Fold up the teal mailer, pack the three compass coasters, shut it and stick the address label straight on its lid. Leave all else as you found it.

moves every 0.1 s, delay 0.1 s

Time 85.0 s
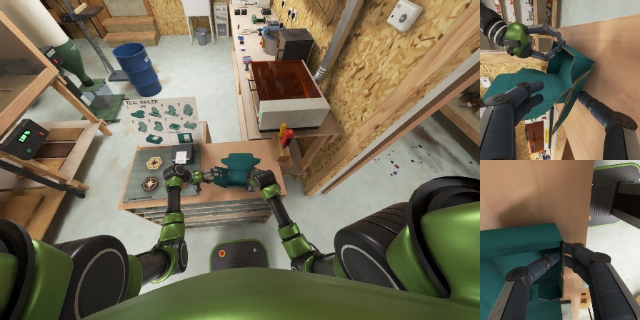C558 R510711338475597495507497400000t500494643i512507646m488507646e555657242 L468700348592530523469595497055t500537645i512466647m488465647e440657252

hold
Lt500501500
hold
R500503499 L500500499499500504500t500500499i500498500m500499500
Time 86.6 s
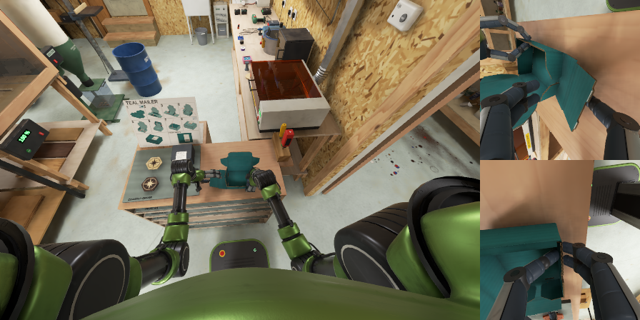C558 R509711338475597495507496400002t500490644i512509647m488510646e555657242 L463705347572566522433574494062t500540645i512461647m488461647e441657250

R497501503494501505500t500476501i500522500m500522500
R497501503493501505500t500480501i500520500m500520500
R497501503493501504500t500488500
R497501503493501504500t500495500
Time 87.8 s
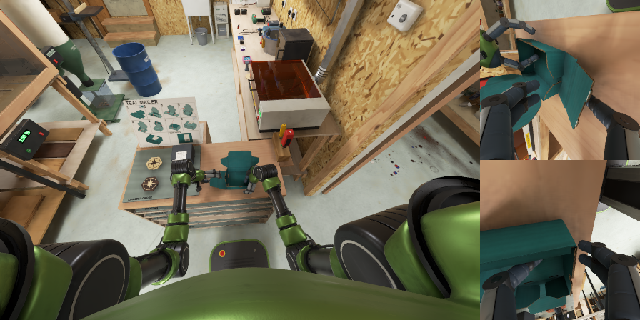C558 R507715341464591482506483402052t500466644i512536647m488536647e552657251 L463705348572566522434575494062t500540645i512461647m488461647e441657250

R501510496498500499500t500494502 L509490501502500478500
Rt500493502 L510491501502500476500t500498500i500502500m500502500
Rt500491502 L509493501503500476500t500494500i500504500m500504500
Rt500490503 L508495501503500475500t500489499i500508499m500508499
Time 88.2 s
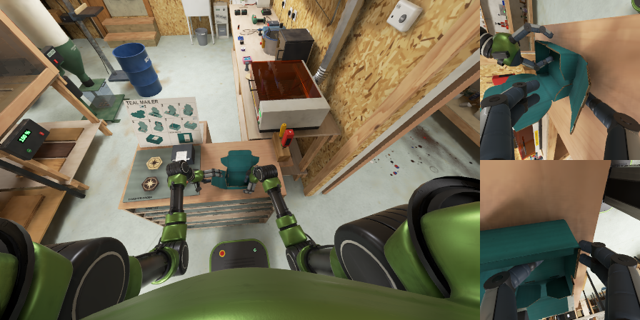C558 R507715341464592483506484401050t500468644i512536647m488536647e552657251 L466702348585548522451587495062t500541645i512461647m488462647e441657252

Rt500489503 L507497501503500473500t500484497i500511498m500511498
Rt500488503 L506498501503500472500t500499500i500501500m500500501
Rt500487502 L506498501503499472500t500504501i500497501m500496501
Rt500487502 L506498501502499476500t500507502i500495501m500495501
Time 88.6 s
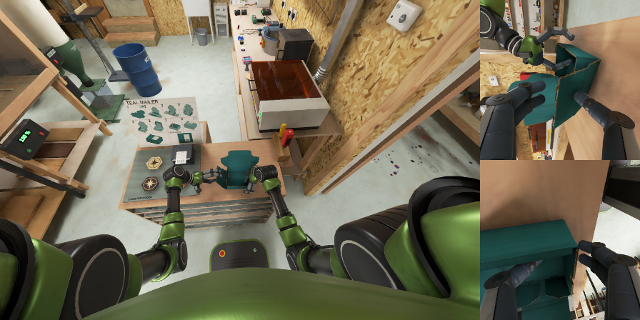C558 R507715341464592484506485401051t500467645i512536647m488536647e552657251 L469700348595520523479598498043t500530644i512470646m488470646e439657254

Rt500486502 L505500501501499484500t500507501
Rt500486502 Lt500507501
Rt500485502 Lt500508501
Rt500485502
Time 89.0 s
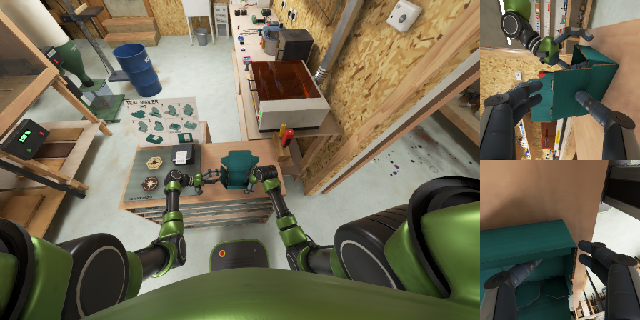C558 R507715341464592484506485401052t500466645i512536647m488536647e553657251 L470699349597499524501600500050t500533645i512465647m488465647e438656257

Rt500484502 Lt500508501
L502502501500501500500t500509501
Rt500483501 L505503505500504497500
L509503510500507494500t500505501i500502500m500502500
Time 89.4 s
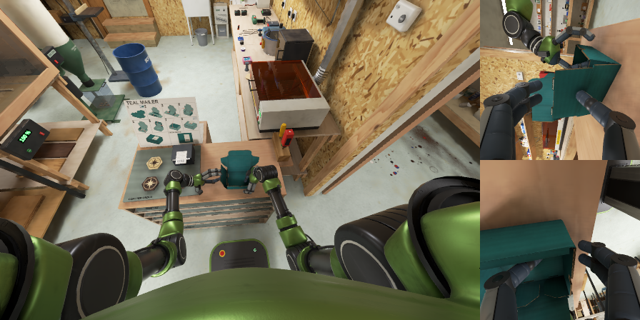C558 R507715341464592484506485401053t500465646i512536647m488536647e552657251 L470699349597498524502600501052t500534645i512465647m488465647e438656257

Rt500483501 L511505511500507491500t500504501
Rt500483501 L510505509500504489500t500498500i500502500m500502500
L507507504t500500499i500505500m500505500
Rt500482501 L505508502500500497500i500505500m500505500
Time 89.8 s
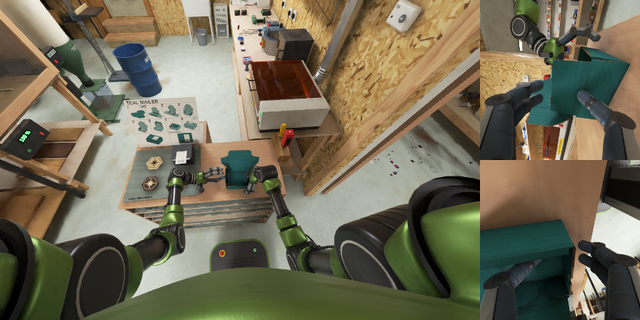C558 R507715341464592484506485401054t500465645i512536647m488536647e552657250 L473700351598487517513599500051t500535646i512467647m488467647e436654265

L505508501500500508500t500502500i500505500m500505500
Rt500481501 L507507501500500519500t500500501i500501500m500501500
L509507501499500528500t500495500i500505499m500505499
Rt500481501 L510506501499500533500t500501501i500501500m500501500
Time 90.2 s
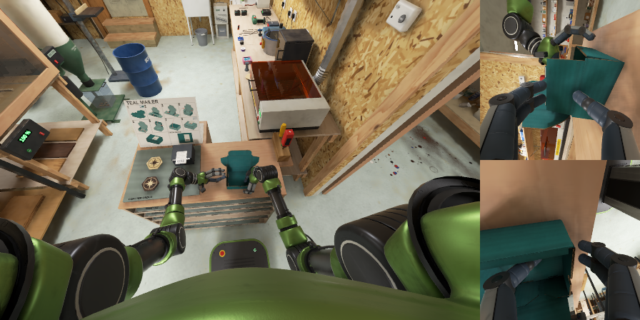C558 R507715341464592484506485401054t500465645i512536647m488536647e553657251 L474702352598497517503600500038t500527644i512471647m488472647e437654266

Rt500480501 L510506501499500534500t500505502
L510506501499500533500t500510502i500501499m500497500
L511505501499499533500t500509502i500505499
Rt500480501 L512504502499499533500i500509498
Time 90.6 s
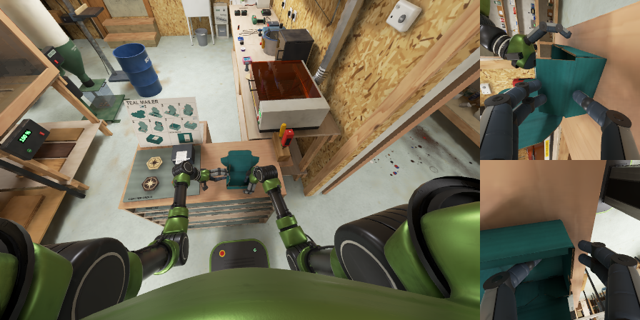C558 R507715341464592484506485401054t500464645i512536647m488536647e552657251 L477704352593533517466594499045t500530645i512463648m488472647e440656259

Rt500479501 L511504502499500535500t500502500i500512498
L510504502499500537500t500496499i500505499m500502500
Rt500479500 L510505502499500538500t500487497i500509498m500508499
L509506502499499538500t500480494i500515496m500514497
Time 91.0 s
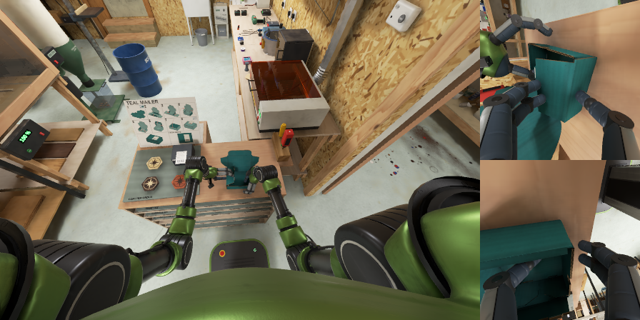C558 R507715341464592484506485401055t500464646i512536647m488536647e552657251 L480706352573567516433574498047t500531645i512463647m488471646e443656258

L507506502499499536500t500475491i500521495m500519495
Rt500479500 L506505502499500534500t500481493i500514497m500514496
L506505502499500532500t500485496i500508499m500510498
Rt500478500 L507506502499500530500t500491498i500499501m500504500
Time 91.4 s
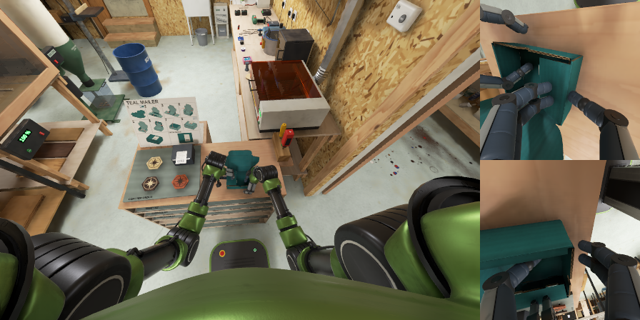C558 R507715341464592484506485401055t500464645i512536647m488536647e553657250 L481709352541590515409541497020t500519642i512480643m488484643e448655261

L506508502499500527500t500496500i500494502m500499501
L504511501499500524500t500499501m500497502
L503510501499500517500m500496502
Rt500481501 Lm500499501
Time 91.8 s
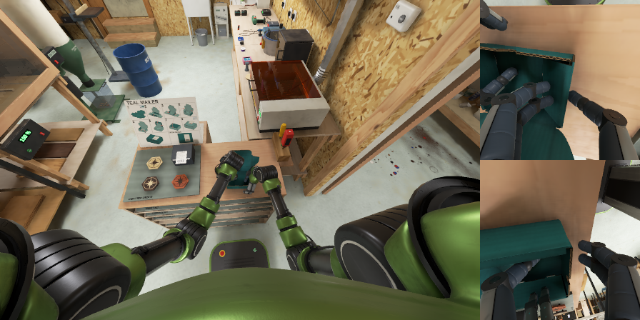C558 R507715341464592484506485401057t500462645i512536647m488536647e552657251 L481711352512598514401512497024t500520643i512476645m488482644e454653268

L500505502500500504500t500495499i500502500m500504500
Lt500494499
Rt500481501 Lt500493498i500503499m500506499
Lt500492498i500504500m500507499
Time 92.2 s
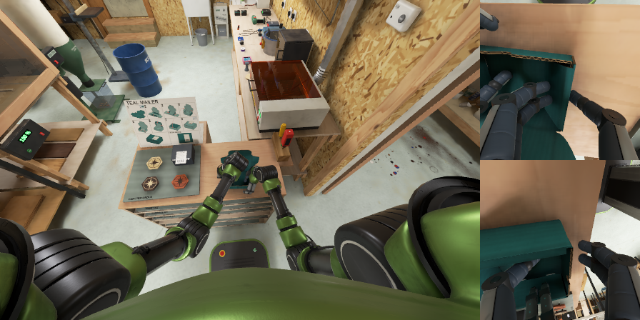C558 R507715341464592484506485401057t500462646i512536647m488536647e552657251 L481712352506599514400507497023t500520644i512477645m488482645e456653269

Rt500482501 Lt500493499i500502500
L501502502t500495499m500505499
Lt500497500i500498501m500503500
Lt500498500i500497501m500502500
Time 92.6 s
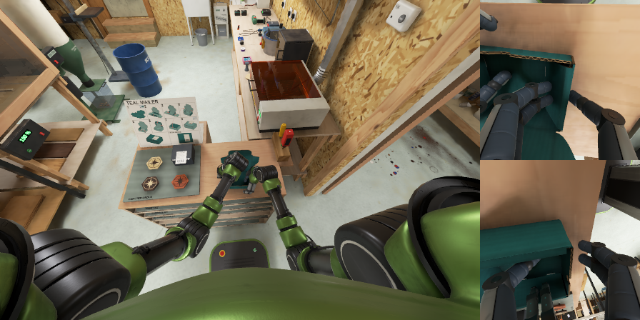C558 R507715341464592484506485401056t500462646i512536647m488536647e552657251 L481712352506599514400507497021t500519644i512479645m488482646e456653269

L501505503500500504500t500499500i500499500m500501500
Rt500482500 L502508504500500509500t500503501i500500501m500499501
L502511505497500508500t500500501m500500501
L500512505493500504500t500495499i500503500m500504499
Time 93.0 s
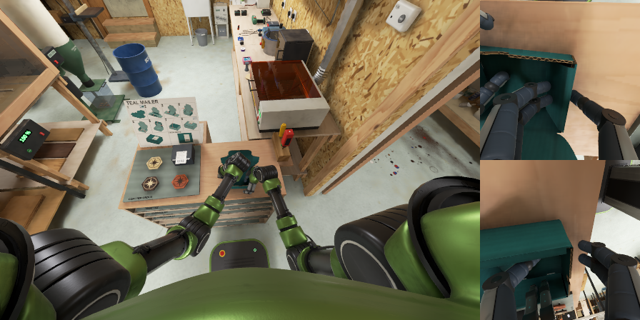C558 R507715341464592484506485401056t500462646i512536647m488536647e552657251 L482713352501599514400501498025t500522645i512478646m488481647e457652270

Rt500483500 L498512505493500500500t500489496i500506498m500508497
L498511504495500499500
L499509503t500492498m500505499
L500507502i500502500
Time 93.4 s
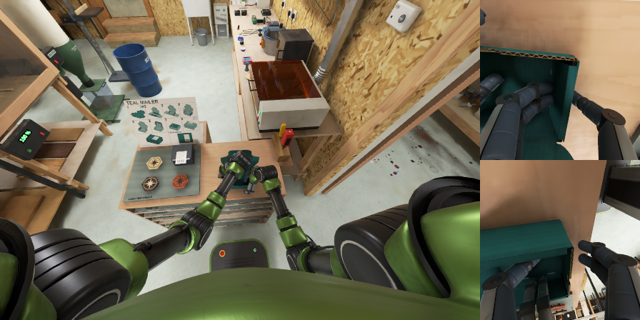C558 R507715341464592484506485401056t500462645i512536647m488536647e552657251 L481715353500600508400500498019t500519644i512482645m488484645e459650274

Lt500486495i500507498m500510498
Rt500484501 L499507502t500477490i500513496m500516495
L498506502t500476489i500513495
L496506502m500516495
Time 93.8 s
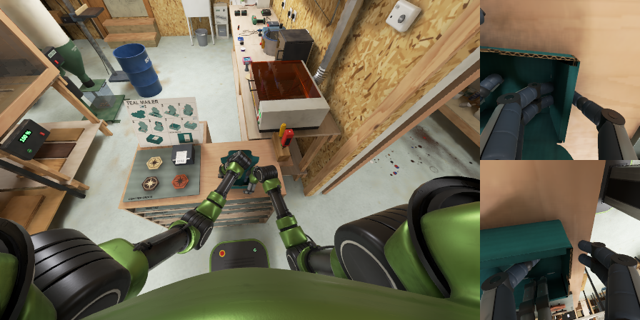C558 R507715341464592484506485401057t500462645i512536647m488536647e552657251 L481716353500600508400500498018t500519644i512483645m488484645e459650275

Rt500484501 L496505502
Rt500485501 Lt500478490
L496504502
hold
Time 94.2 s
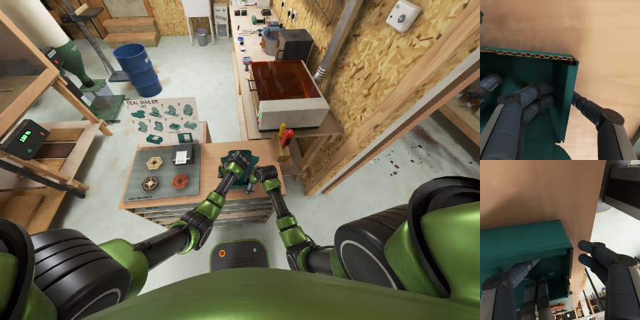C558 R507715341464592484506485401057t500462645i512536647m488536647e552657251 L481716353501600508400501498016t500517644i512484644m488485645e458651274

hold
Rt500485501
L497505502
Lm500517494
L497506502
hold
Rt500486501
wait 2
L497503502499499497500
L498502502500499492500
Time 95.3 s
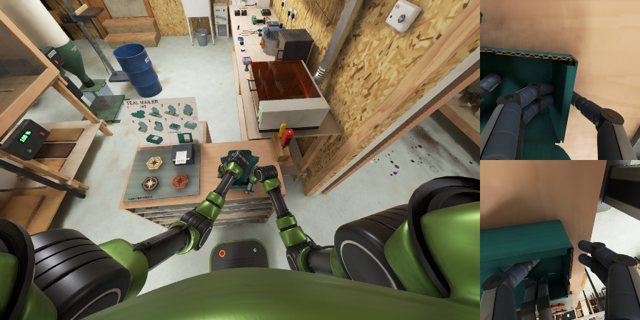C558 R507715341464592484506485401056t500462645i512536647m488536647e552657251 L480716353501600508400501498016t500517643i512483644m488484645e458651274

L498501502500499488500
Rt500486501 L498501502500500486500
L498501502500500489500
L499501502500500493500t500481492i500513495m500517494
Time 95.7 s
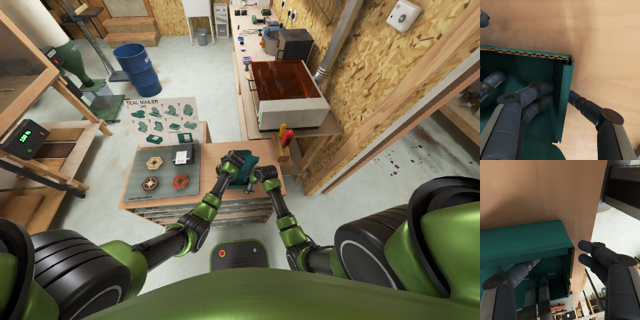C558 R507715341464592484506485401056t500463645i512536647m488536647e552657251 L480715353512599508401512498014t500515643i512484644m488484645e455652271

L500501502500499499500
L501500502500499504500
L502501502500500509500
L502501502500500512500t500482492i500509496m500514494
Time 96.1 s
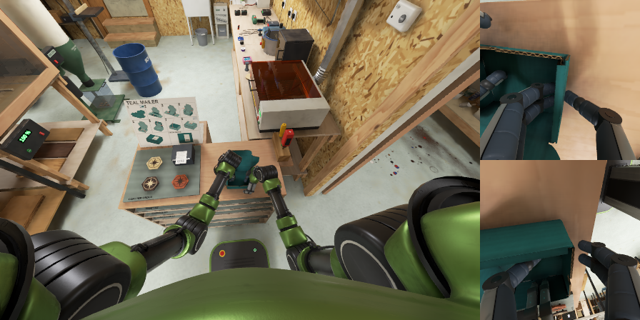C558 R507715341464592484506485401055t500463645i512536647m488536647e553657251 L480716353516598507401516497007t500513642i512488643m488489644e454652271

L503501502500500512500i500508498m500513495
L502501502500500511500
L502501502
Rt500485501
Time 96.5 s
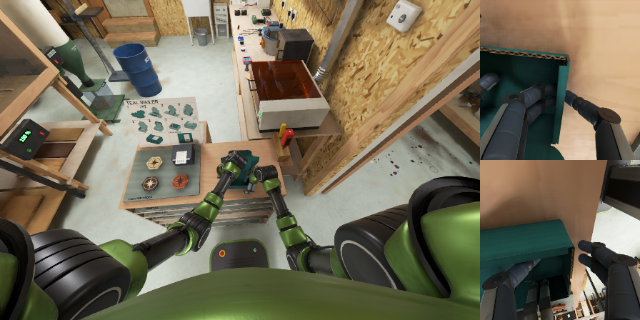C558 R507715341464592484506485401055t500463645i512536647m488536647e552657251 L480716353503600507400503498004t500512642i512490643m488491644e457651273

hold
hold
L500502502
L500503502t500486494i500505498m500509496
Lt500495498i500502499m500503499
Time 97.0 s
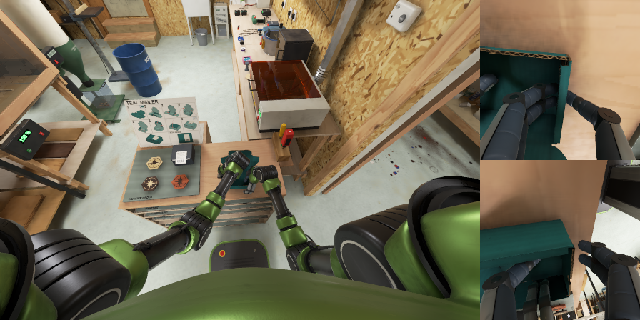C558 R507715341464592484506485401055t500463645i512536647m488536647e552657251 L480716353500600507400500498004t500512642i512491643m488491644e458651274

L500504502t500501500i500499500m500499500
Lt500502500i500498500m500498500
Rt500485501 L500503502t500503500i500497500m500497500
Lt500504500i500496500m500496500
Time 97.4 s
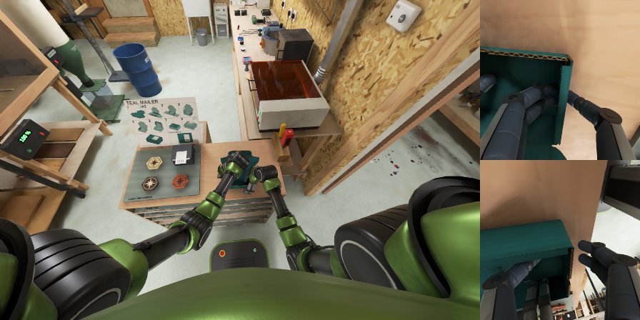C558 R507715341464592484506485401055t500463645i512536647m488536647e552657251 L480716353500600507400500498007t500514643i512489643m488490644e458651274

Rt500484501 Lt500510501i500490502m500489501
Lt500510502i500490503m500489502
Lt500507502i500491503m500491502
hold
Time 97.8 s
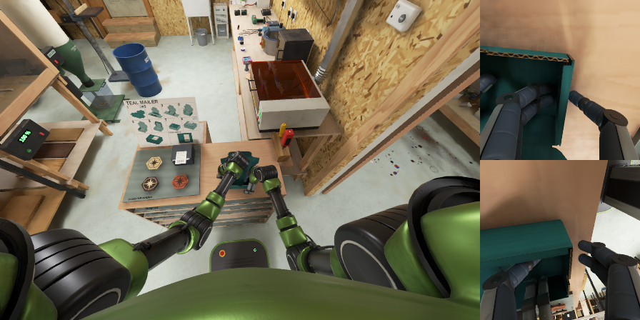C558 R507715341464592484506485401055t500463645i512536647m488536647e552657250 L480717353500600507400500498025t500523644i512481645m488481645e458650274

Lt500501501i500496501m500497501
Li500496501
L500500501i500495501
L500496500i500495501
L500490500
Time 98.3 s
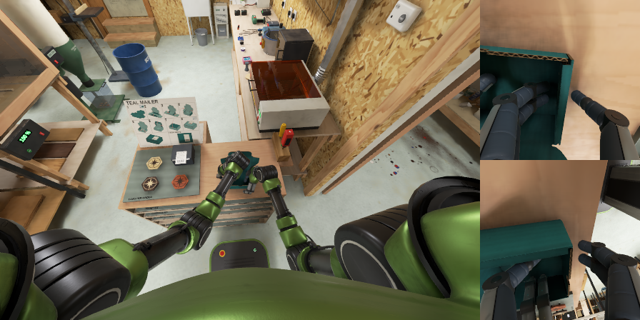C558 R507715341464592484506485401055t500463645i512536647m488536647e552657251 L480716353500600507400500498033t500526645i512476646m488476647e458650274

L500482501i500499500
L500474501i500501500
L500470501
L498470501500500499500t500498500i500504500m500502500
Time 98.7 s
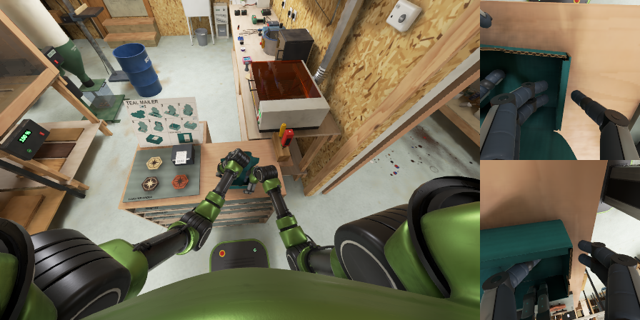C558 R507715341464592484506485401055t500463645i512536647m488536647e552657250 L480710353500600507400500498034t500526645i512474647m488475647e458651273

L488479501500500493500t500497499i500503499m500503499
L478490501500500487500t500499500i500502500m500501500
L478502500500500487500i500501500
Rt500483501 L486508500
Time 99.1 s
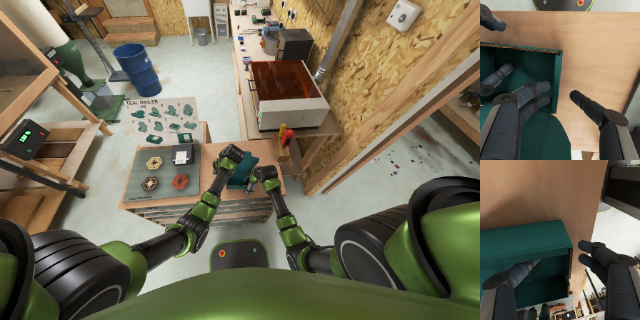C558 R507715341464592484506485401055t500463645i512536647m488536647e552657250 L476703353509599507400509498030t500524645i512477646m488477646e455652271

L495512501
L500513501
L501515501
Rt500484501 L500517501
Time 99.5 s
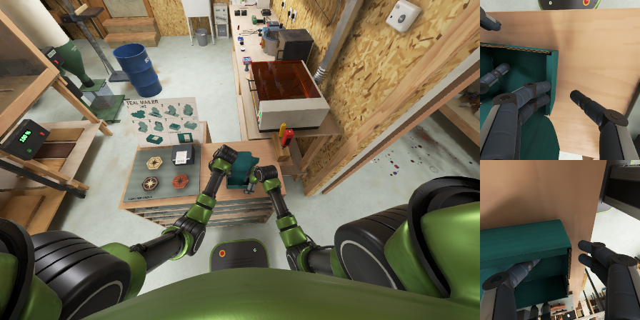C558 R507715341464592484506485401056t500462646i512536647m488536647e552657251 L474705353514599508401515498030t500524645i512477645m488477647e452653270

L499516501
Rt500485501 L498513501i500499504
L498503501
R500512500t500486501 L498494501i500498505
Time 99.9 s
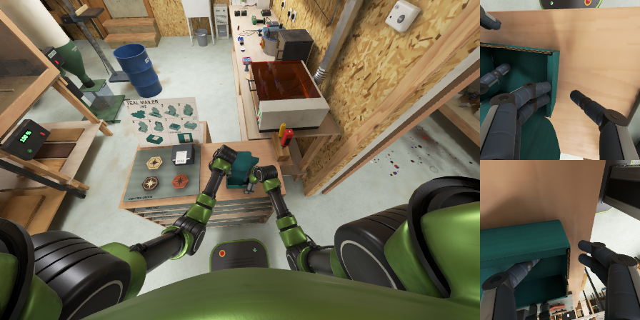C558 R507715342464592484506485401057t500461646i512536647m488536647e552657252 L474706354516598508401516498030t500524645i512478643m488477647e452653271

L499493501i500498505
Rt500486501 L500495501
Li500501500
Li500501498
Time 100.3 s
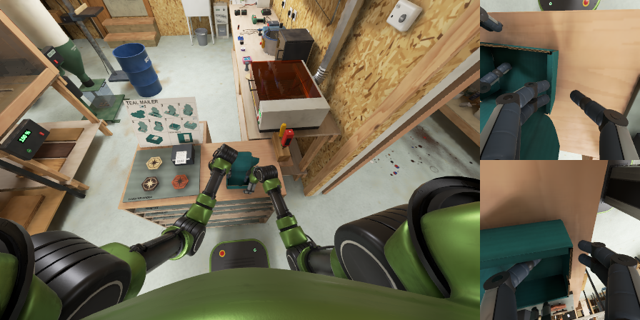C558 R507715341464592484506485401055t500464646i512536647m488536647e552657250 L474704353514599507401514498031t500524645i512475649m488477647e452653269

Li500501498
Rt500484500
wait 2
L500501503
L500502503
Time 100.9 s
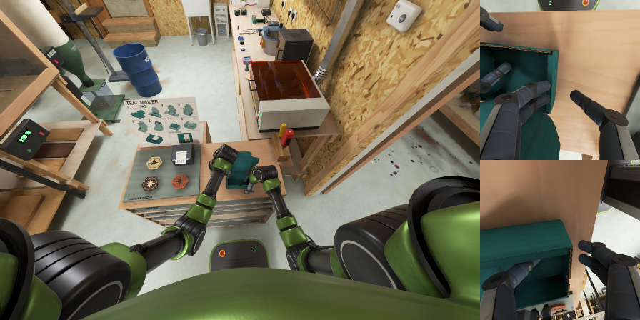C558 R507715341464592484506485401055t500463645i512536647m488536647e552657250 L474704353514599508401514498031t500524645i512477647m488477647e452653269

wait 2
L499501501
Rt500484501
hold
R500509498
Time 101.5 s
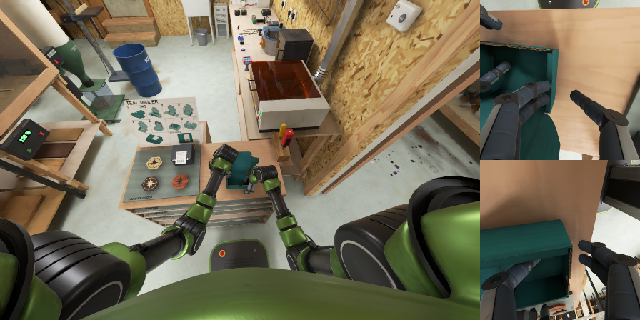C558 R507715341464592484506485401056t500463645i512536647m488536647e552657250 L474704353514599508401514498031t500524645i512477647m488477647e453653270

R501498499496503499500
R502485500496505499500
R503473501497506498500
R504465502498505496500t500502500
